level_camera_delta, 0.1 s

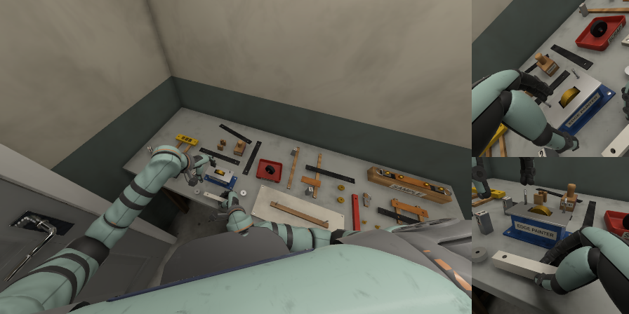R -56 617 229, -59 77 25, 39 0 92, 11, tips 12 26 104, 17 49 106, 3 50 105. L -108 531 305, 12 99 -6, -51 1 -86, 67, tips 13 1 104, 18 -78 105, 3 -79 105. Base. Head -12 53. Camera 644, 0 81 58, 100 0 0

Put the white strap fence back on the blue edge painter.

R499470501500500500489t501511496i500492497m500497498 L463511473495510494501t500500500i500500500m500500500 B500500500
